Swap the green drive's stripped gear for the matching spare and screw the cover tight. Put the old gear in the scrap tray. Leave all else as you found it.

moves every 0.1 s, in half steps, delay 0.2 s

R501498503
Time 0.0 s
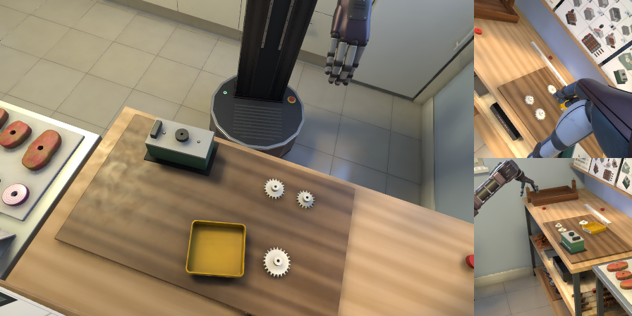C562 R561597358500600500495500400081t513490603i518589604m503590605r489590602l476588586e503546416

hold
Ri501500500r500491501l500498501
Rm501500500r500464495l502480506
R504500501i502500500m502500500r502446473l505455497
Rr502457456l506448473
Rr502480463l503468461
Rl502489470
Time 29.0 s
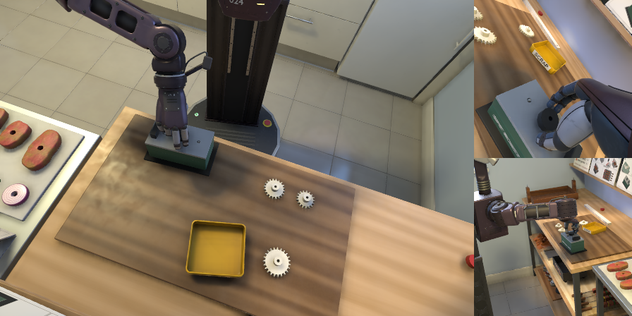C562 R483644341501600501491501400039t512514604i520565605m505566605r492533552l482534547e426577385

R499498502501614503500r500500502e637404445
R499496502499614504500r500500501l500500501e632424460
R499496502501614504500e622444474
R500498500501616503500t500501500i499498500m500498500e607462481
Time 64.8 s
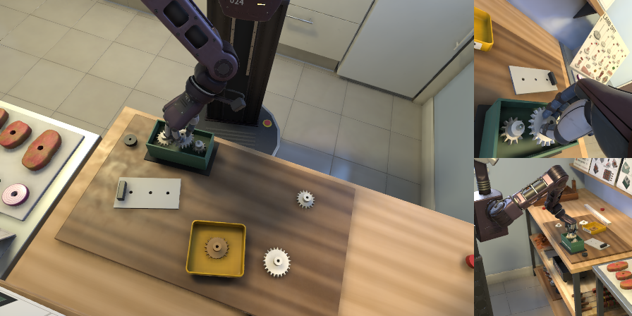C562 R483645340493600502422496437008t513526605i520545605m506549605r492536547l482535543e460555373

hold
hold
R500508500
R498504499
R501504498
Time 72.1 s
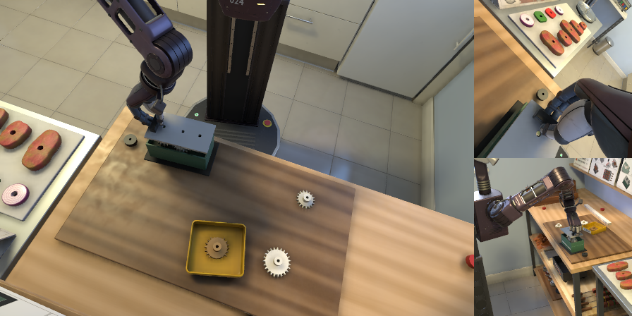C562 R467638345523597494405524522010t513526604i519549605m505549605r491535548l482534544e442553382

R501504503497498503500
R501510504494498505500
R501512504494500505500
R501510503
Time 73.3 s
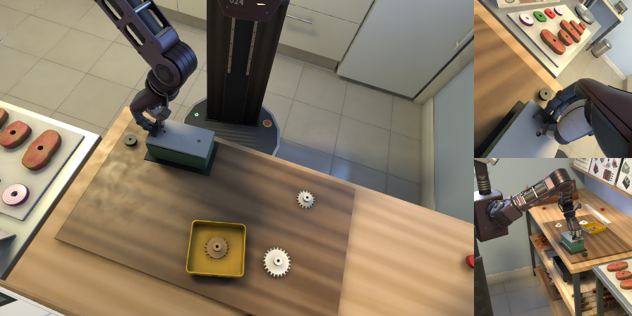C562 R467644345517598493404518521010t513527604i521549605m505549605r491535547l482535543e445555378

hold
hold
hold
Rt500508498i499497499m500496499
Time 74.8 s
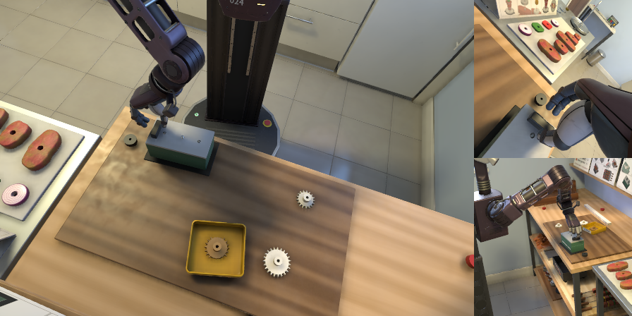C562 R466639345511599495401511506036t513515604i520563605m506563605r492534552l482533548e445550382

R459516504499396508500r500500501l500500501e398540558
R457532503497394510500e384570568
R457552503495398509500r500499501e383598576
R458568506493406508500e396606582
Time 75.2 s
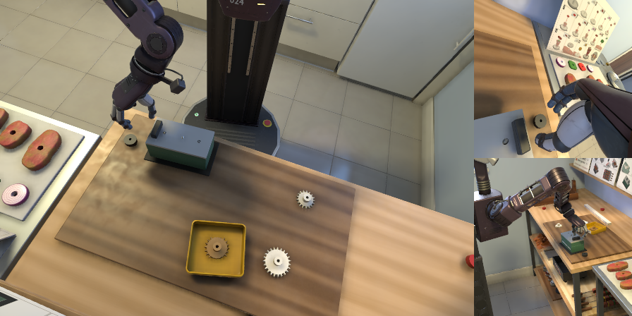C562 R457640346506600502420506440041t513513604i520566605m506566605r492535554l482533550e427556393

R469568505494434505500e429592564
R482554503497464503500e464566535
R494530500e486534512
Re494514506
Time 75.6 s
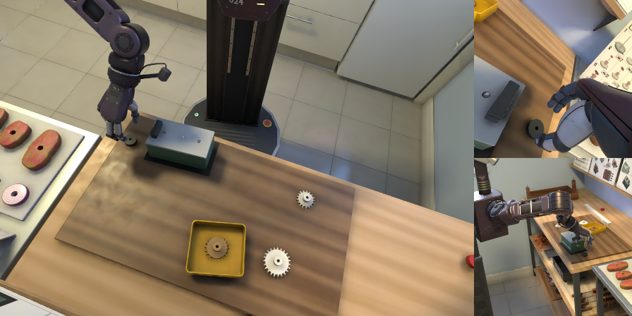C562 R449652346500600500464500407041t513513604i520566605m506566605r492534555l482533550e412574405

hold
hold
hold
R504510501
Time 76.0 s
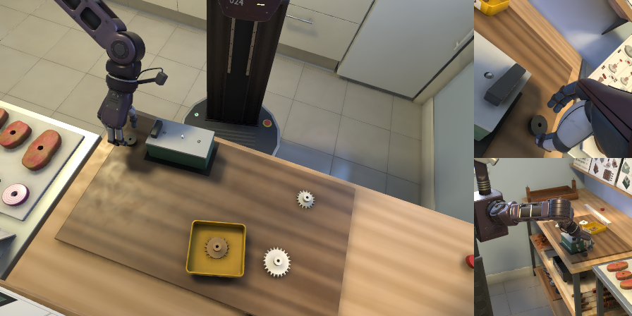C562 R448654346500600500466500406041t513513604i520566605m506566605r492534555l482533550e411575406

R504524501t500505500i500496500m500495500e497522497
R502534501e494534498
R500534500i500496500e494534500
R502524501t500504500i500496500m500496500e495530503
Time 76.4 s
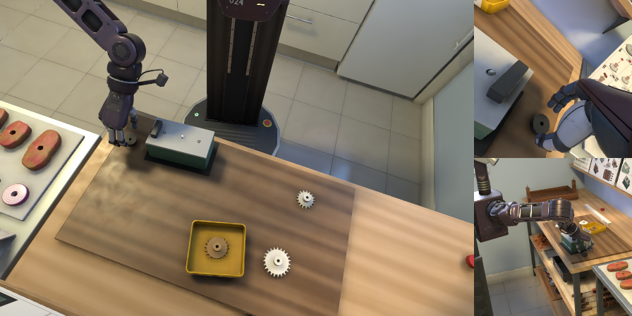C562 R449658346500600500466500406035t513516604i520563605m506562605r492534555l482533550e411579405

R502514501t500504500m500496500
Ri500496500m500496500
Rt500499500i500496500m499500500
hold
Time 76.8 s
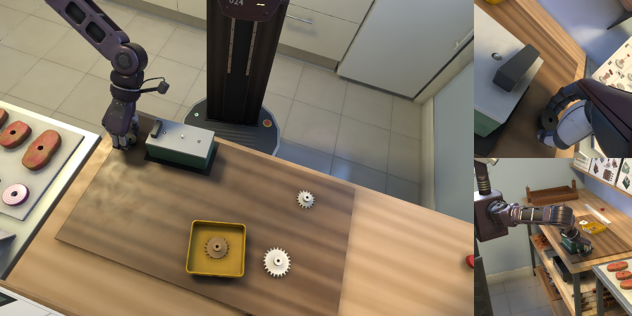C562 R449662346500600500466500406027t513519604i520559605m506558605r492534555l482533550e411583405

Ri500496500m500501500
Rt500507499i500499500m500497500
R502492501t501511498m500496499r500500498l501500498
R502482501i500499499m500496499
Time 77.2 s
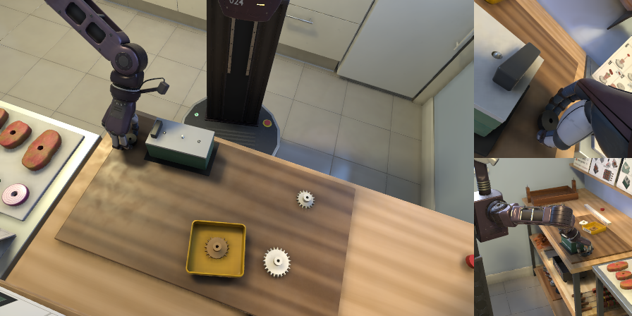C562 R449662346500600500466500406028t513517604i520556605m505559605r492534555l482533550e411583405

R506460500500496500500i499496499m500495499r500500497e488500524
R513434500500488500500t501510498i499494499m500493498l501500498e485498533
R528410498500472500500t501511498i499493499r500500498e483498539
R546394494500452500500r500500498l500500498e488486532
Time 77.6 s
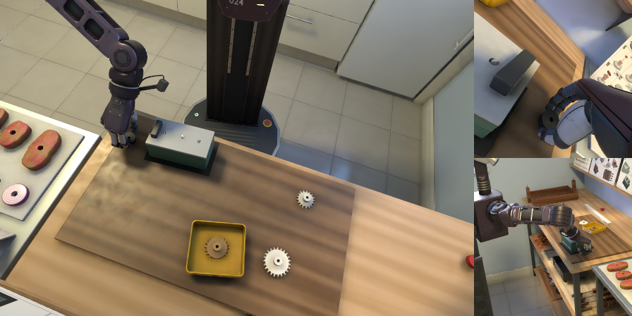C562 R449655346500600500469500405025t513521604i520557605m505558605r492533552l483533548e409583408

R570398491500432500500t501513497r500500498l500500498e498476512
R590414487500414500500t501515496i499494498m500493497r500500498e510462488
R605440485500402500500t501517496i499493498m500492497r500500498l500501498
R610470483500400500500t501517495i499492498m500491497r500501498
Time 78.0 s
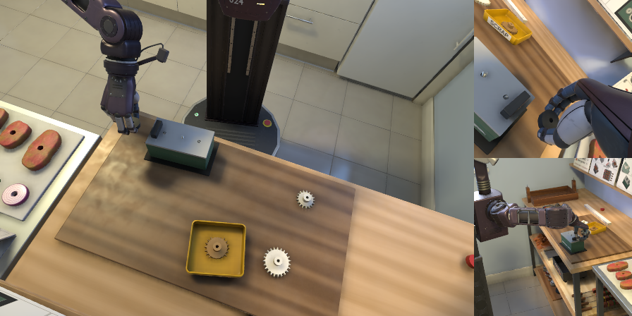C562 R459637345500600500504500400024t513520604i520556605m505557605r492533550l482533546e409578411

R597498485501414498500
R575520488501440498500l500501499
R546524494499466497500
Rr500501499
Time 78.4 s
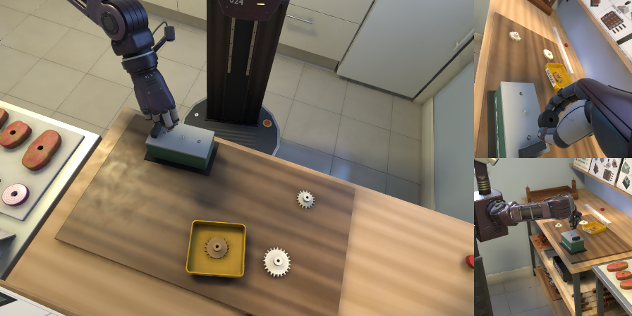C562 R479632342500600500561500421024t513521604i520556605m506557605r492534548l482534544e415574400

Rt500511497i499495498m499493497l500501499
R501500503
Rr499501499
R502504501m500494498
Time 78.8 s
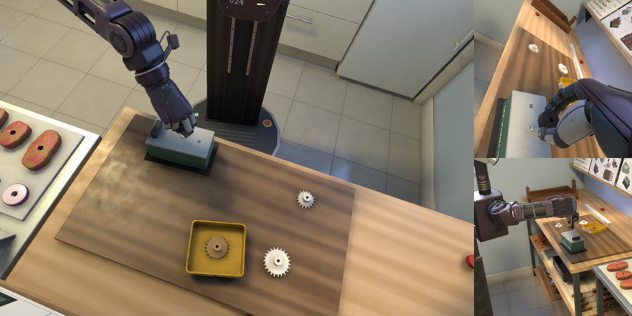C562 R483635341501600500569499428024t513521604i520556605m505557605r492535548l482535543e416575398

R503516503
R503532503e502508494
R503536503
R502530501
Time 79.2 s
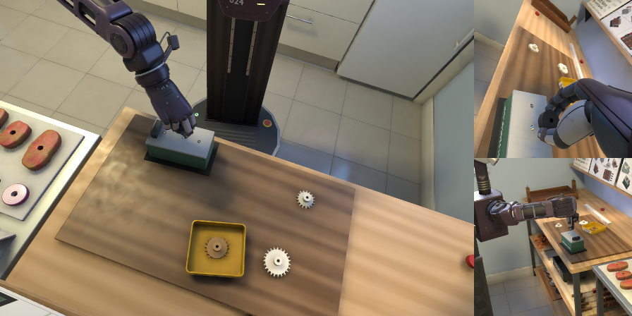C562 R483638341501600500569499427024t513520604i520556605m505557605r491536547l482535543e416576397

hold
hold
R502500501
hold
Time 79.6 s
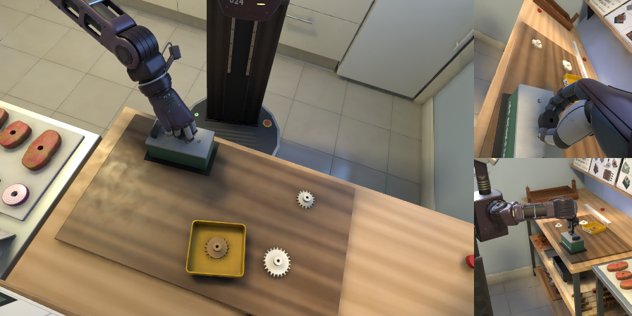C562 R483642341501600500569499427024t513520604i520556605m505557605r491536547l482535543e416577397

hold
R501502503
R501504503
R502508501
R502508501
R502506501
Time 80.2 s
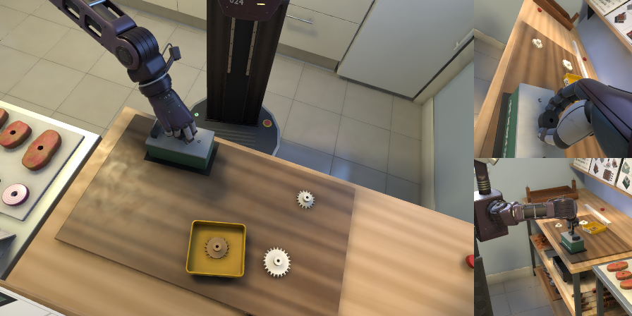C562 R483643341501600500569499427024t513520604i520556605m505557605r491536547l482535543e416578396

hold
hold
R501502503499534502500
R501502503499570502500
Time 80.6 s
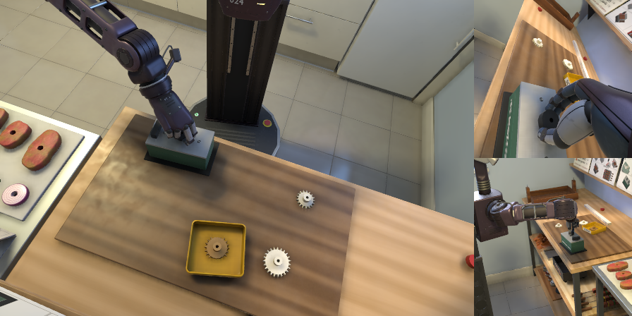C562 R483644341501600500568499426024t513521604i520556605m505557605r491536547l482535543e416578396

R502502501500596500500t501513497i499494499m500492498
R500502500500606500500t502514496i499493498m500491497
R502502501500610500500t502516496i499492498m500490497e551496439
R502502501500610500500e581458425
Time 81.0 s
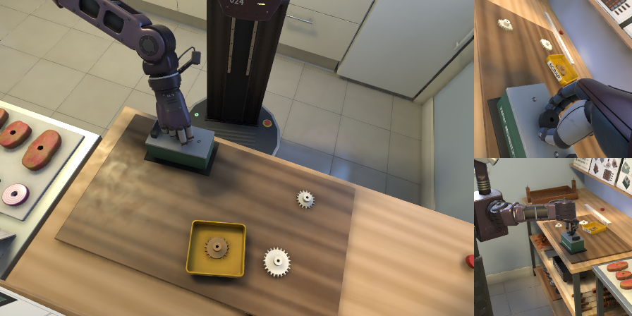C562 R483644341500600500519500402024t512521604i520557605m505558605r491536547l482535543e419582392

R502502501499610502500e607416421
R499500502499612502500e634390429
R499500502501614503500e642400444
R499500504501614503500e639420460
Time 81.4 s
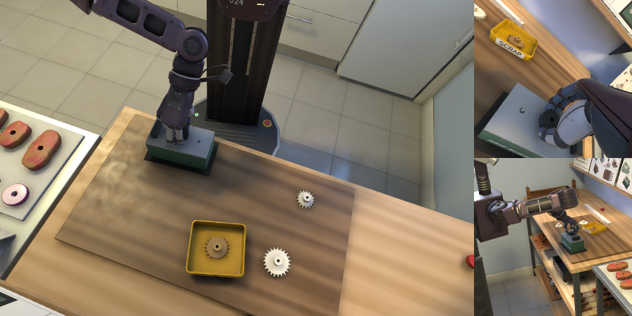C562 R483644341501600500447500415023t512522604i520556605m506558605r491536547l482535543e438568378

R499502504501612503500t502513496i498493498m499492497e632440475
R499500504499612502500t502515496i498492498m499491497e607466481
R499500502499612502500t501516496e571498483
R501500504500610500500t500516496e551510485
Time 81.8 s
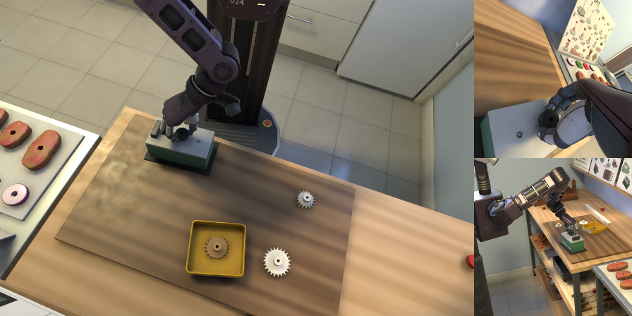C562 R483644341500600500403500477024t514521604i520556605m505557605r491536547l482535543e463555372

R501500504500586500500t500508498i500496499m500496499e538506491
R503500503500548500500t500500499i500501500m500501500
R503500503500490500500t500498500i500503500m500503500e510492503
R501500503500436500500t500496500i500505500m500504500e500474513
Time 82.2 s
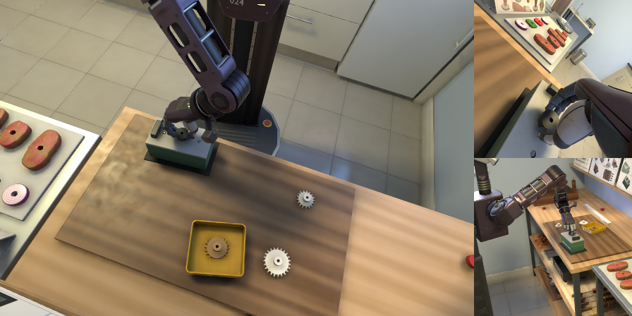C562 R483644341499600500406500535025t514520604i520556605m505558605r491536547l482535543e471557370

R501498503500398500500t500495500i500506500m500506500r500500501l500499502
R501498503502388501500t499495500i500505500r500499503l500499503e460476519
R501498503502386501500r501497504l501498505e431492518
R502500501501388498500t499499500i500502500r500499505l500499503e418500520
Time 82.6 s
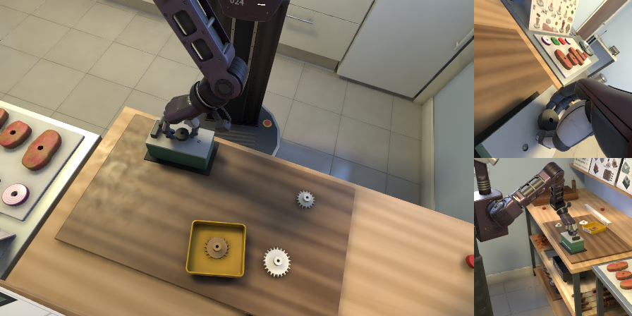C562 R483644341499600500402499478036t514515604i520563605m505563605r491535548l481534544e468552372

R502498501501388498500l500500503e399512527
R504498501501386498500r500500502l500500502e371542535
R504498501498386499500r500500502e351570547
R502500501499390497500e353586560
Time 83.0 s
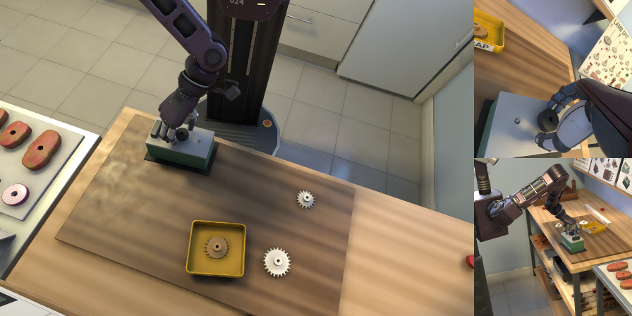C562 R483644341500600502447501416039t513514604i520564605m505564605r491534553l481533548e448555378

R500500500498390499500r500500502l501500501e370586572
R500500500500388500500m500499500e395580574
R500498500500398500500t500504500i500496500m500496500e431550560
R501498498501412498500
